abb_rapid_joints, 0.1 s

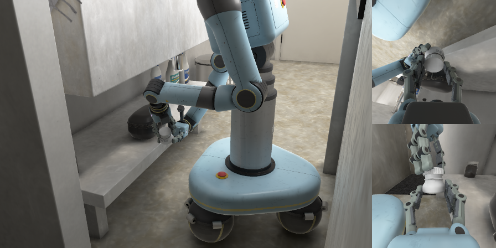R joints 25 -10 22 89 -85 28, 314 104 51, 0 100 9, 100 0 6, 50. L joints -11 -3 118 26 -83 136, 311 123 94, 14 -47 -87, 68 69 -26, 45. Torso joints 151. Camera -270 1203 657, 38 -83 -40, -92 -40 -3
T_ROB_R: MoveAbsJ [25.1,-10.4,22.4,88.7,-85.1,28.2], vmax, fine, tool0;
T_ROB_R: g_MoveTo 50.4;
T_ROB_L: MoveAbsJ [-11.2,-2.6,117.9,26.4,-83.0,136.2], vmax, fine, tool0;
T_ROB_L: g_MoveTo 44.9;
Set_torso [150.6];

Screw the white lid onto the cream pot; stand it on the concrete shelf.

T_ROB_R: g_MoveTo 39.8;
T_ROB_L: MoveAbsJ [-11.2,-2.9,117.2,26.1,-82.5,135.8], vmax, fine, tool0;
T_ROB_L: g_MoveTo 32.5;
